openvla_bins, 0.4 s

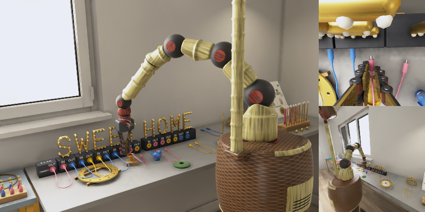R -183 244 1699, 1 96 27, 84 -16 53, 11. Base. Camera 671, -3 -97 -22

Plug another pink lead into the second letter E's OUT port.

127 134 131 128 128 128 0 128 128 128
